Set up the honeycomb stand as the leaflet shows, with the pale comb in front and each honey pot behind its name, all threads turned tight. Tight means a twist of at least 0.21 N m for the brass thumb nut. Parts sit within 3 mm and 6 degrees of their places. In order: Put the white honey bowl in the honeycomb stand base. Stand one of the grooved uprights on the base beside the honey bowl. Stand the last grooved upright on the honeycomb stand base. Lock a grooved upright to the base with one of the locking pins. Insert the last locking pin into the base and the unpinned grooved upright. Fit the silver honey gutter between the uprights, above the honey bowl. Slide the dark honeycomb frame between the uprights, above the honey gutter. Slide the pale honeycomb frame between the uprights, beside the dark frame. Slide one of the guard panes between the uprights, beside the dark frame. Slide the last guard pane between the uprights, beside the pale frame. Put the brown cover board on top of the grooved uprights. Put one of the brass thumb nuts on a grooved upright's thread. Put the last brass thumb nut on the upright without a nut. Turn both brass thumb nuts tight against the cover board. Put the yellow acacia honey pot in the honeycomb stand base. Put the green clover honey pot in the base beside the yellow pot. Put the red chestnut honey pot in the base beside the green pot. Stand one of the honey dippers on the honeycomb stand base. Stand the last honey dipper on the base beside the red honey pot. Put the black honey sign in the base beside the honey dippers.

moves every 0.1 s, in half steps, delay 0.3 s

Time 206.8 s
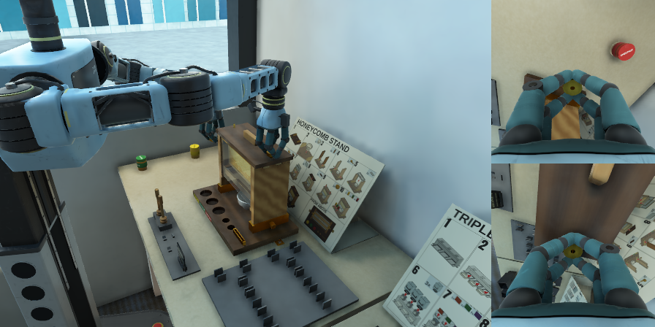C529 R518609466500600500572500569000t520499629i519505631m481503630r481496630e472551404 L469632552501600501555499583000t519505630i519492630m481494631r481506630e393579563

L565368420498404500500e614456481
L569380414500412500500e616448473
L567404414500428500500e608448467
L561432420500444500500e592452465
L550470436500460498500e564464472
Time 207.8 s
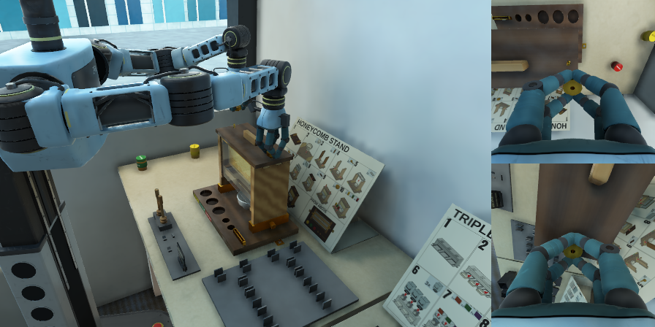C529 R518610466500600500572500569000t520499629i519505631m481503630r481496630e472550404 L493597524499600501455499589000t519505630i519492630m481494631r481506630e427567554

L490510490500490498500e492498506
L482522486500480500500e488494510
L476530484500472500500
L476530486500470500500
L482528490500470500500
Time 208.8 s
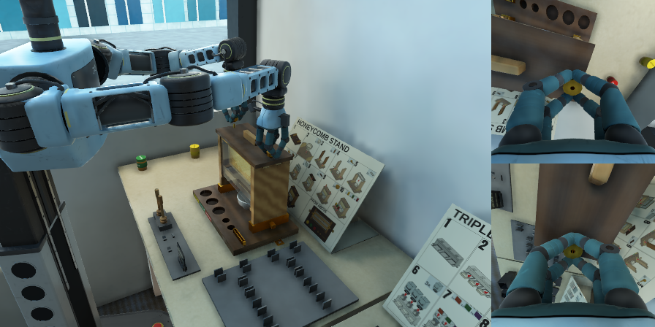C529 R518610466500600500572500569000t520499629i519505631m481503630r481496630e472551404 L489605521500600500434500575000t519505630i519492630m481494631r481506630e424568556

L498508496
L498508498
L496508498
L496510498t500493497i500510495m500511494
L498510496
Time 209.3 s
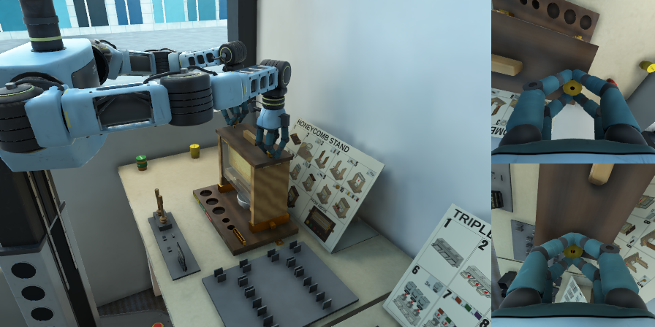C529 R518610466500600500572500569000t520499629i519505631m481503630r481496630e472551404 L489607521500600500432500573000t519505630i519492630m481494631r481506630e423569556

L498508496
hold
Li500509496
hold
hold
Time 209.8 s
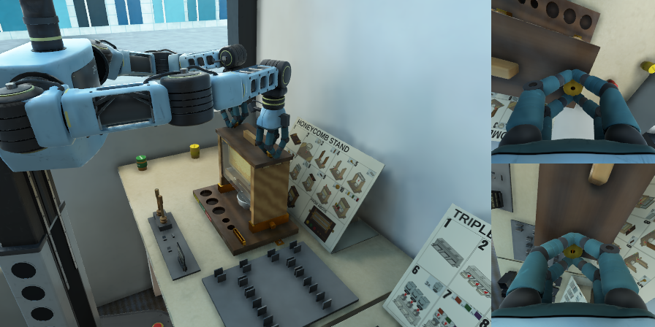C529 R518610466500600500572500569000t520498630i519505631m481502630r481496630e472551404 L489610522500600500432500573000t520503630i519494629m481496629r481504630e423570556

R498502496500524500500t499509496i500483491m500485492r500516492 L496500496500524500500t499492496i500513494m500514493r500486492
R498502496500552500500t499510495i500482490m500484491r500517491 L496500496500552500500t499491495i500515493m500515492r500485491
R496502496500590500500 L496500496500590500500
R496502496502616500500t498508496i500485492m500487493r500514493 L498500498500618500500r500485492
R496502496502634498500 L498498498500636500500
R496502496500640498500 L496498498500642500500
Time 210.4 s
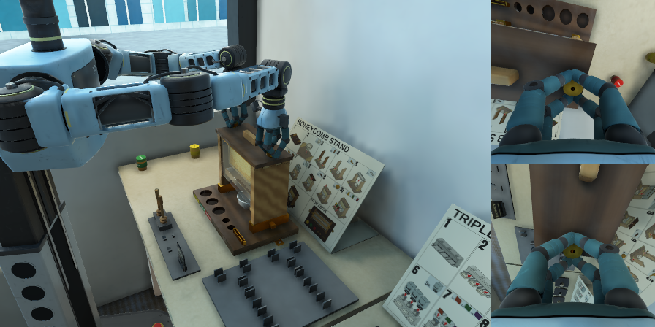C529 R518610466500600500587500549000t520499630i519505631m481502630r481496630e472551404 L489610521500600500452500588000t520502629i519495629m481498629r481504629e423569557

R498502496500642500500 L496498498502642500500
R498502496500642500500r500514492e496494506 L496498498502642500500
R498502496500642500500 L496498498502642500500
R498502494500642500500 L498498498500642500500
R496502496500642500500t498509495i500484491m500486492r500515492 L498498498500644500500
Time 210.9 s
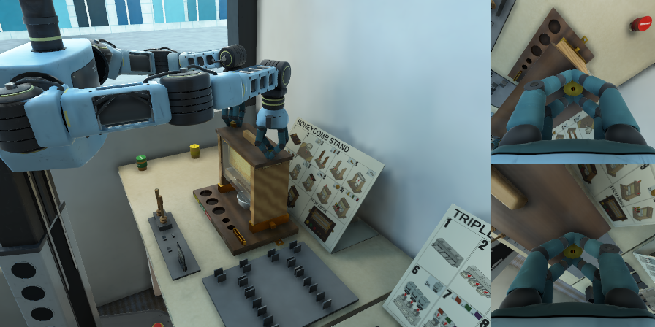C529 R518610466500600500588500452000t520498630i519505631m481502630r481496630e472550404 L489610521500600500551500586000t520502629i519495629m481498629r481504629e422568557

R496502496500642500500i500483491 L498498498500644500500
R496502496500642500500t498510495i500482490m500485491r500516491 L498498498502642500500
R496502496500642500500m500484491r500517491 L498498498502642500500
R498502496500642500500 L498498498500642500500
R498500496500642500500 L498498498500642500500
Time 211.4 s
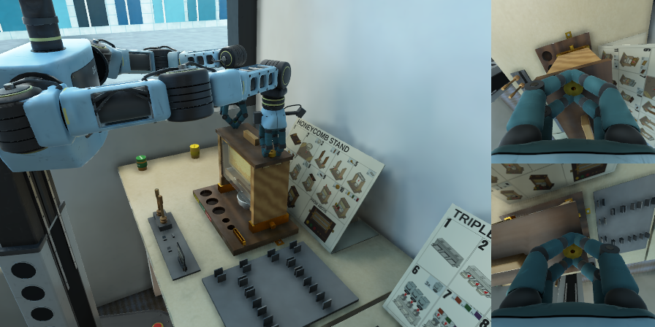C529 R518610465500600500501500400000t520498630i519505631m481502630r481496630e472549404 L489610521500600500600500498000t520502629i519495629m481498629r481504630e423567557

R498502498500642500500t498509495i500484491m500486492r500516491 L498498498500642500500
R496502498500642500500t498509496i500485492m500487493r500514492 L498498498500642498500
R496502496500642500500i500484491m500486492r500515491 L498498498500642498500
R496500496500642500500t498509495i500483490m500485491r500516491 L498498496500642498500
R498500496500642500500t498508496i500485492m500487493r500514493 L498498496500642500500
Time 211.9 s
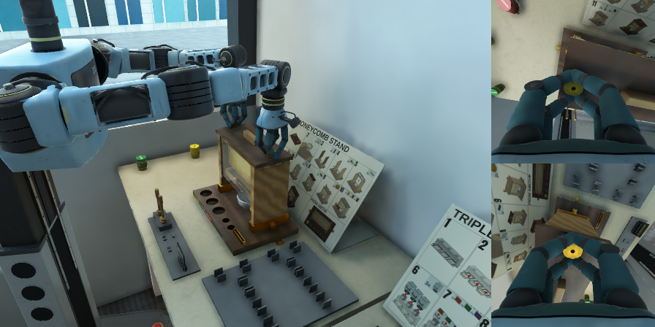C529 R518610466500600500413500450000t520499630i519505631m481502630r481497630e471548404 L489610522500600500547500412000t520502629i519495629m481498629r481504630e423566558

R498500498500642500500t498509495i500484491m500486492r500515492 L498498496500642500500
R498500496500642500500t498510494i500482490m500484491r500517490 L498498496500642500500e504488500
R496500496500640500500t498510495m500485491r500517491 L498498496500642500500
R496500496500640500500e496492508 L498498496500642500500
R496500496500640500500 L498498496500642500500
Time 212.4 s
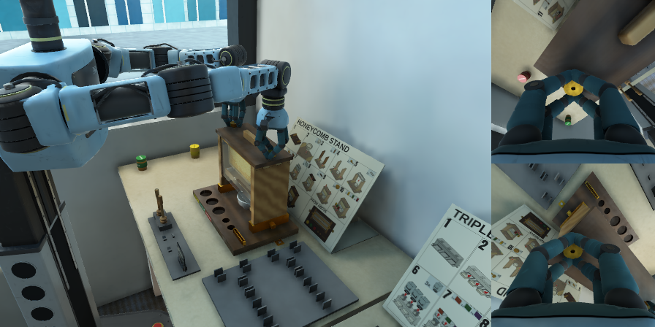C529 R518610466500600500414500551000t520498630i519505630m481502630r481496630e471547405 L489610521500600500446500416000t520501628i519495629m481498629r481504630e423564558

R496500496502642500500m500484491r500517490 L498498496500644498500
R496500496502634500500t498509495i500483491m500486492r500515491 L496498496500636498500
R496500496500596498500i500484491 L496498496500596500500
R496500498500550500500t498510495i500482490m500485491r500516491
Rm500484491 L498498496500516500500
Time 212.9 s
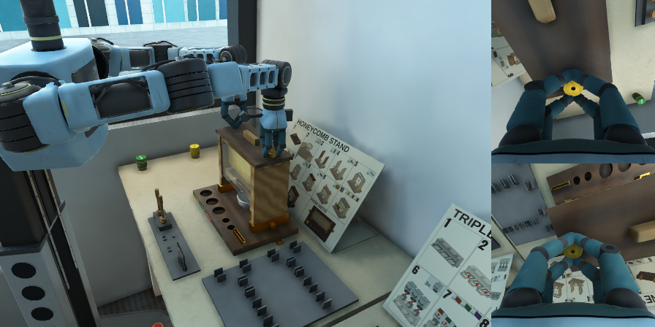C529 R518610466500600500491500600000t520498630i519505630m481502630r481497630e471545405 L489610521500600500400500496000t520502628i519495629m481498629r481504630e423563558

hold
R496500496 L496498496
Ri500483491m500486492r500516491
Rt499509495i500484491r500515491
Rt499503498i500490495m500493496r500509495 Lt499498499i500508496m500507496r500491495
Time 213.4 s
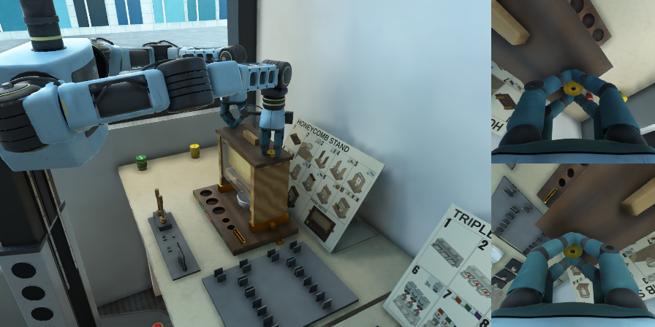C529 R518610466500600500523500597000t520498630i519505631m481502629r481496630e471545405 L489610521500600500404500528000t520501628i519495629m481498629r481504630e422562558

R496500496500496498500t499492500i500503498m500506499r500496499 L496498496500496500500t499508501i500497500m500494500r500504499
R496500496500490498500t499484502i500512501m500515502r500488501 L496496496500490500500t499515502i500489501m500485502r500513501
R496500494500476500500t499484502i500513501m500516502r500486501 L496496498500476500500t499515503i500488502m500485503r500514502
R496498496500440500500t499487501i500513501m500515502r500487501 L496496498500438500500t499512502i500488502m500486502r500513502
R496498496500400500500t499496501i500506501m500507501r500494501 L498498498500400500500t500504501i500494501m500492501r500505501
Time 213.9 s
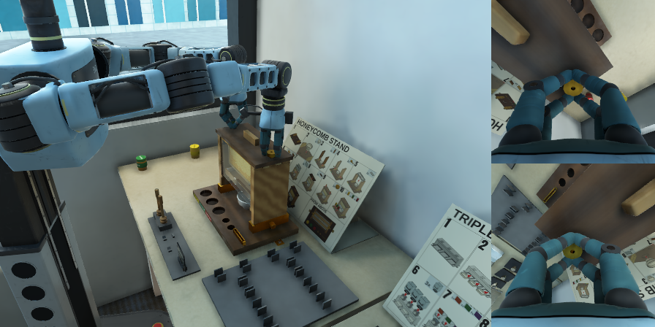C529 R518610466500600500521500598000t520492630i519508630m481506629r481492630e471545405 L489610521500600500403500526001t519509630i519491629m481493629r481508629e422562558

R498498498500372500500t499500500i500501500m500501500r500499500 L500500498500372500500i500499500m500498500r500501500
R498500496500362500500 L500500498500362500500t500498500m500501500
R498500496500360500500r500501500 L498498498500360500500m500502500
R496498496500360500500t500501500 L496498498500360500500
R496498496500360500500 L496498496500360500500
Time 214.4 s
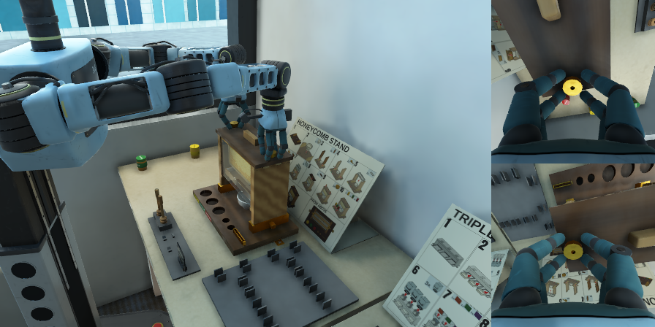C529 R518610466500600500453500588021t518482631i519518631m481518631r481482631e471546405 L489610521500600500409500458021t519518632i519482631m481481631r481518631e422563558

R496498498500360500500 L498498496500358500500
R498500498500360500500 L498498498500358500500
R498500498500360500500 L498498498500358500500
R498498498500360500500 L498500498500360500500
R496498496500358500500 L498500498500360500500
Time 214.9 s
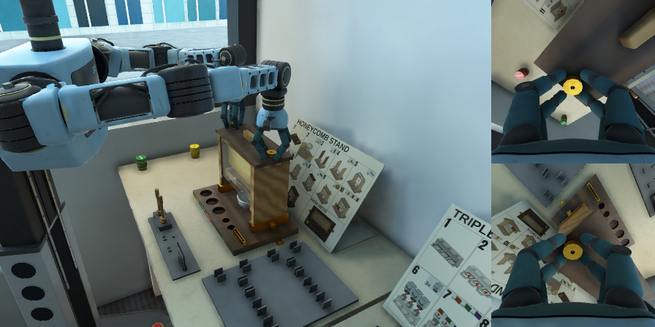C529 R518610465500600500400500504019t518483631i519518631m481518631r481482631e471547404 L489610521500600500492500400019t519517632i519482631m481482631r481518631e422565558

R496498496500358500500 L498498498500360500500
R496500496500360500500 L498498498500360500500
R498498496502360500500 L498498496500358500500e504500498
R498498498502360500500 L498498496500358500500
R498498496502360500500 L498498496500358500500
